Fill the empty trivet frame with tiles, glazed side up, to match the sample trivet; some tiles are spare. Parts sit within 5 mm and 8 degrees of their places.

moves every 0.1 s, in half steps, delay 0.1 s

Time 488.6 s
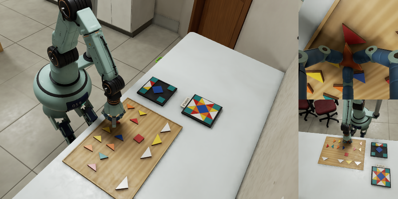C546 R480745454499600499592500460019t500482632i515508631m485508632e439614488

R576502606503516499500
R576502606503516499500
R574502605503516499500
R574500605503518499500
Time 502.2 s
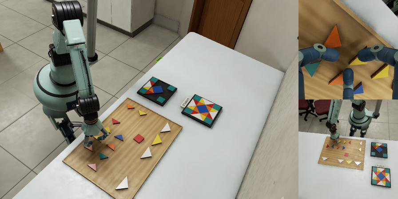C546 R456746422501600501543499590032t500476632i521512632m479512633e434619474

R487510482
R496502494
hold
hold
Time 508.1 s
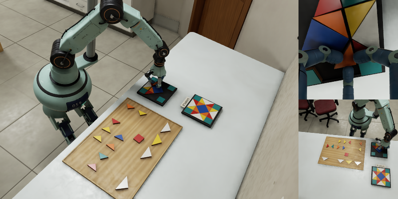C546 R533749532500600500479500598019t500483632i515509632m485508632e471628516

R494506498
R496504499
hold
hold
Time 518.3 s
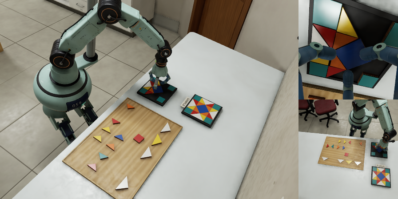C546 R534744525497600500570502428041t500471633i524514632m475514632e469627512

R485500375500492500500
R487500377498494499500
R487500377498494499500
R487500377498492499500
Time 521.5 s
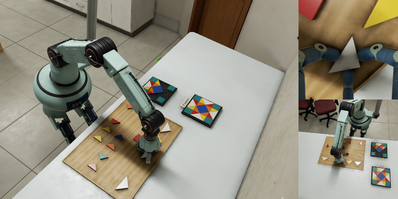C546 R522753412500600500586500449030t500478633i520512633m480512633e466649463

Rt500503497i494496496m505497496
Rt500506496i491495494m508495494
Ri492495495
hold
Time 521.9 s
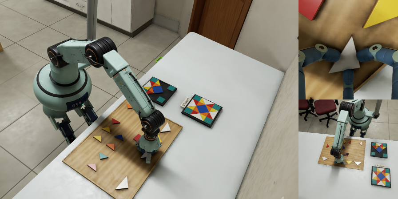C546 R522753412500600500586500449029t500478632i519511632m481511632e466649463

hold
R500488500
R499476502500498500500
R501470515500488500500
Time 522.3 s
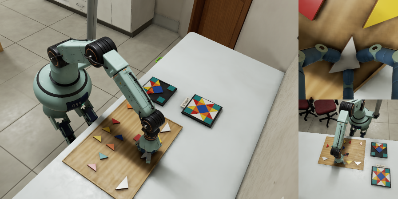C546 R522752412500600500586500449028t500478632i519511632m481511632e465649463

R502472533500476500500
R502474556500464500500
R504482579502456501500
R507490601502454501500
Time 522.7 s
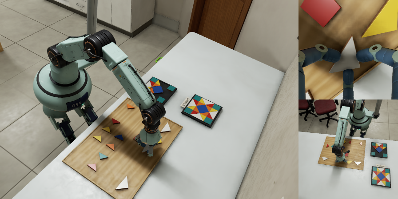C546 R522746419500600499593500464028t500478632i519511632m481511632e464642468

R505496615502454501500
R505498622500452500500
R507498622502452501500
R505500622502454501500
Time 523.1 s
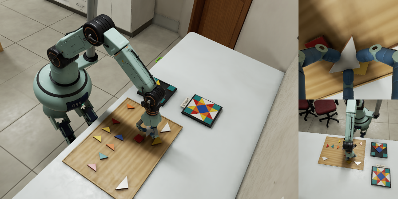C546 R523744439500600499600500494028t500478632i519511632m481511632e462632479

R505500622502454501500
R507500622502454501500
R508500621502452501500
R505500622502452501500
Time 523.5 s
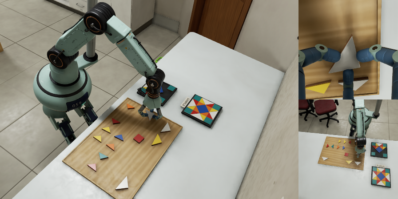C546 R524744469500600499594500534028t500478632i519511632m481511632e462626490

R506498620502454501500
R506500609502454501500
R503504593502454501500
R502508574502458501500
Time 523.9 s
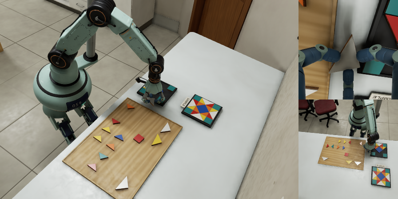C546 R526744495500600499576501565028t500478632i519511632m481511632e463624500

R504512553503462499500
R502514533503474499500
R500512517502486501500
R500506506
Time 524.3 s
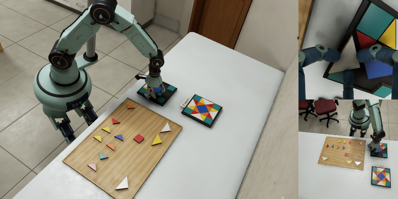C546 R526747507500600500556500583028t500478632i519511632m481511632e465624505

R501502503
hold
hold
R500504500
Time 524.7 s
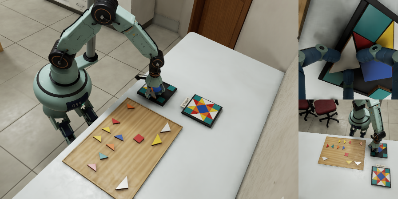C546 R526748508500600500554500584028t500478632i519511632m481511632e465625505

R500506500
R500510500
R500512500
hold
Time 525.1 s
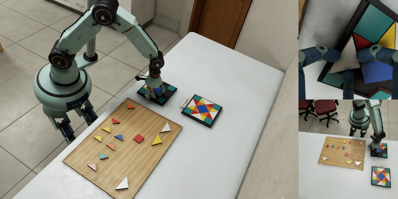C546 R526749508500600500554500584028t500478632i519511632m481511632e466625505

R500504500
hold
R500500500
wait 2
Rt500504498i494496496m506496496
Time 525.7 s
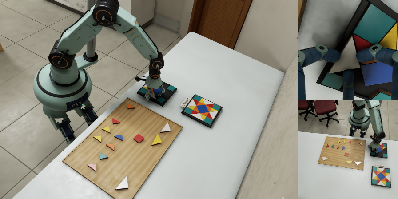C546 R526750508500600500554500584028t500478632i519511632m481511632e467626505

Rt500501499i498499499m502499499
Rt500499500i501501500m499501500
Rt500497500i503502500m497502500
Ri502501500m498501500
hold
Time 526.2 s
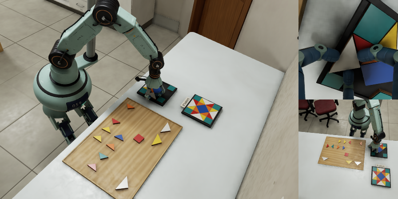C546 R526750508500600500554500584032t500477632i520512632m479512632e467626505

Rt500499500i501500500
hold
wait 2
R500486500t500497500i503502500m497502500
R501474498500502500500
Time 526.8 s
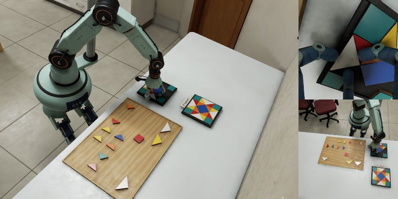C546 R526750508500600500554500584035t500474632i522513632m478513632e467626505

R506470485500518500500
R512474468500538500500
R521484446500552500500
R526496426500560500500
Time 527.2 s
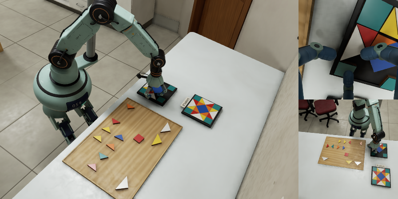C546 R528744504500600500569500572041t500472632i525515632m475515632e464624504

R530502409498566499500
R534500399498566499500
R534500398498564499500
R534502398498564499500
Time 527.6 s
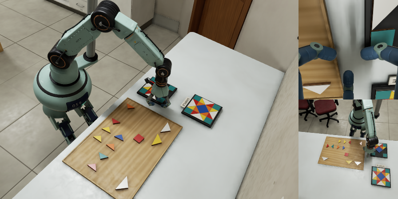C546 R535744483500600500595500531041t500472632i525515632m475515632e467628497

R534506398498564499500
R534510399498566499500
R530514411498564499500
R525514424498562499500
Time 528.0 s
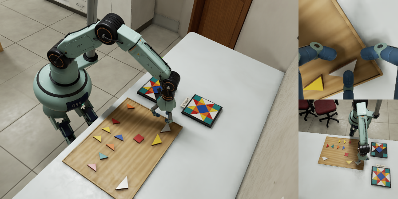C546 R542745461500600500598500482041t500472632i525515632m475515632e472637488

R519514445498554499500
R513514464498542499500
R506510483498522499500
hold
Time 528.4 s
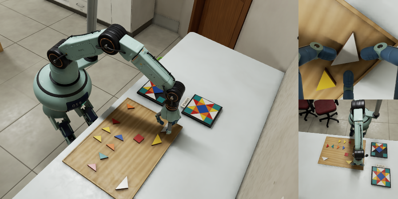C546 R546748451499600500586501448041t500472632i525515632m475515632e476645482

R500500500
hold
Rt500502500
R500508500t500504500i497498499m503498499
R500518500t500502500i498498500m502498500
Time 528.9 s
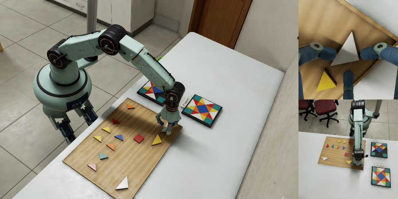C546 R546748451500600500585500448041t500472632i525515632m475515632e476646481

R500520500t500502500i497498499m502498499
R500516500t500499501i500500501m499500501
R500510500t500501499i497499499m503499499
Rt500499501i500500501m500500501
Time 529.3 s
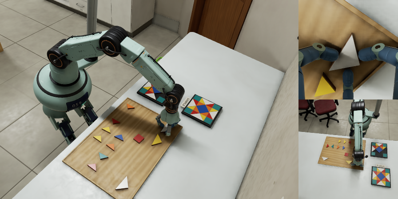C546 R546752451500600500585500448036t500475632i523513632m477513632e477648481

hold
Rt500499501
R500500500500502500500t500505500i496498500m504498500
hold
Rt500502500i498499500m502499500
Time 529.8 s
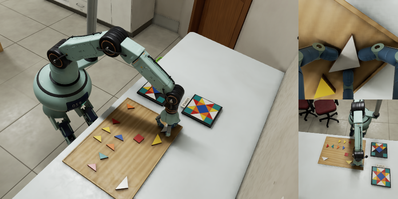C546 R546752450500600500585500447034t500475633i522512633m478512632e477648481

Rt500501498i497498498m503498498
Rt500504497i493496496m506496496
Rt500506496i491495494m508495495
Ri492495495
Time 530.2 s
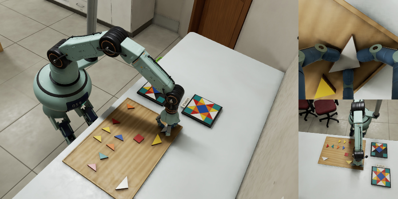C546 R546752450500600500585500447029t500477632i519511632m481511632e477648481

hold
hold
R500488500
R499476502500502500500
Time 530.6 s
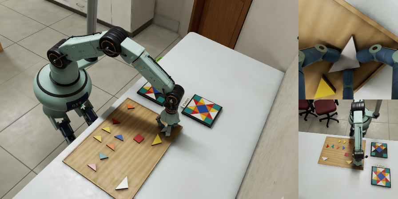C546 R546752450500600500585500447028t500478632i519511632m481511632e477648481

R500470517500514500500
R500472534500526500500
R498476557500540500500
R498482578500550500500
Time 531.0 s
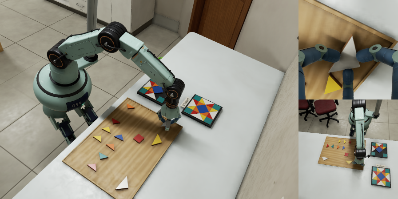C546 R546746456500600500577500436028t500478632i519511632m481511632e476644483

R498490602500554500500
R496496618500554500500
R496498625500554500500
R496500623500556500500
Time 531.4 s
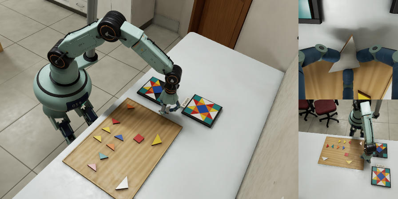C546 R545744479500600499545499411028t500478632i519511632m481511632e474637493

R496500623500556500500
R496500623502554501500
R498500623503554499500
R497500621501554498500
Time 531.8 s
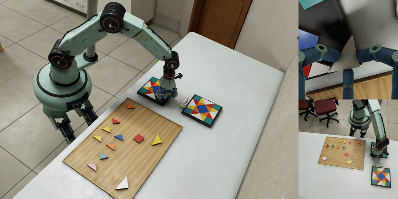C546 R544745506500600500505500400028t500478632i519511632m481511632e474633504

R497500610500554500500
R495504597500556500500
R498508574500552500500
R497514554502544501500
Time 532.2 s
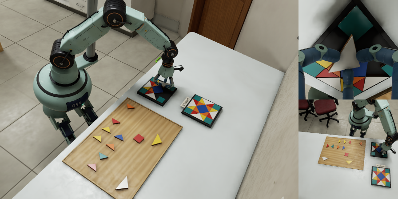C546 R544745528500600499465499406028t500478632i519511632m481511632e475632514

R500514534503530499500
R500510517501516498500t500505498i493494495
R500506506
hold
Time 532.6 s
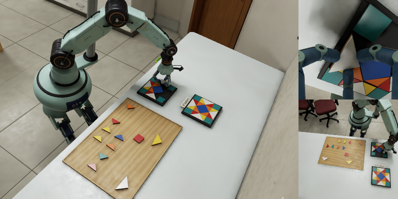C546 R543748535500600500447500415028t500478632i519511632m481511632e476634518

R500500500
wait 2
R498502499500502500500
R496504499500504500500
R496508499
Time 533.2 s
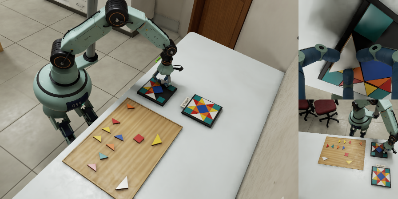C546 R543748535500600500447500415028t500478632i519511632m481511632e476634518

R498510499
R501508498
R503504499
hold
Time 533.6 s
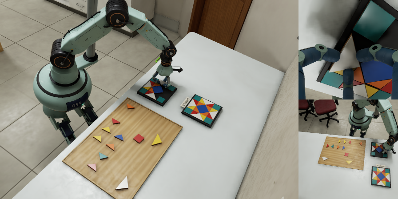C546 R543750535500600500446500416028t500478632i519511632m481511632e477634518

hold
hold
R500500500t500502499i496497498m504498498
Rt500501500i499500500m501500500
Rt500498500i502501500m498501500
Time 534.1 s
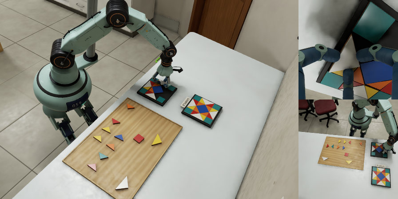C546 R543750535500600500446500416029t500477632i519511632m481511632e477634518

Rt500497500i503501500m497501500
Ri503501500
Ri502501500
hold
Rm499501500
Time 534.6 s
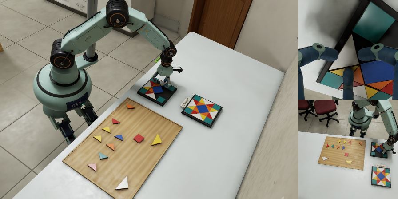C546 R543750535500600500446500416035t500474632i522513632m478513632e477634518

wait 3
R500486500t500502500i498499500m501499500
R498474499500498500500t500504499i495498498m504497499
R488470487500480500500t500501500i498500500m501499500
R477474470499458502500t500503499i496498498m504498498
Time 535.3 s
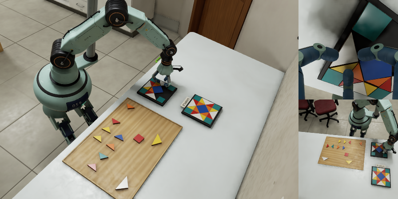C546 R543747535500600500447500415032t500476632i521512632m479512632e476633518

R462484449501442503500t500499501i501501501m499501501
R446494433502432501500
R435498418500428500500
R429498411500428500500i501500501
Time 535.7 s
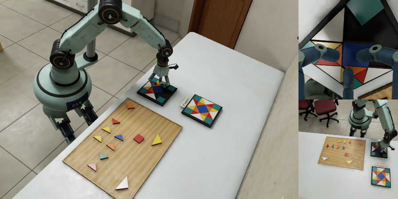C546 R535744524500600500484500401030t500477632i519512632m480512632e469627512

R427500406499426502500
R427500406499426502500
R426500408499428502500
R427498406499426502500
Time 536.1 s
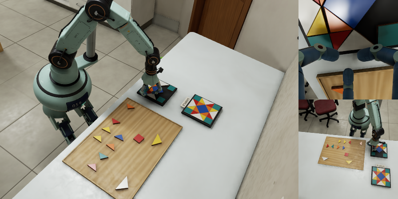C546 R519744505501600500538500407032t500476633i521512633m479512632e458620504

R426498408499428502500
R426500408499428502500
R427500406499426502500
R428500407499428502500
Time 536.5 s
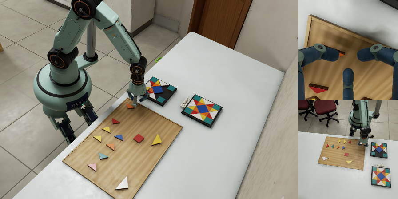C546 R503744484501600500581500441032t500476633i521512633m479512632e448615497

R427500406499426502500
R427498406499426502500
R428498407499428502500
R428502407499428502500
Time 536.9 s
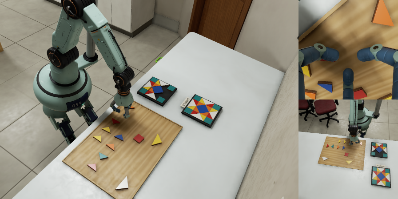C546 R487743464501600501600500492032t500476633i521512633m479512632e441613492

R428506407497428501500
R428512407497428501500
R435514418499428502500
R447514431499430502500
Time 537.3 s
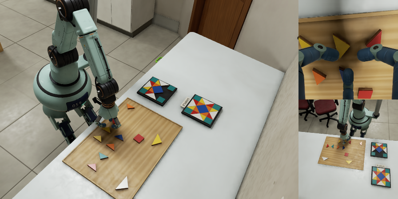C546 R471745444501600500589499545032t500476633i521512633m479512632e437614485

R462516449499440502500
R475516465500454500500
R487510482498474499500
R498502495497490501500
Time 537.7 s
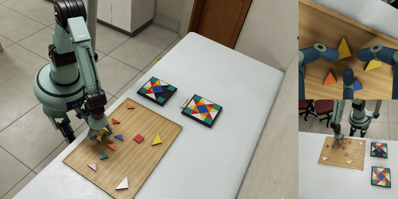C546 R462748432500600501561499579032t500476633i521512633m479512632e436617478

hold
hold
R501512496t500501500
R501522496t500503499i496498498m503498499
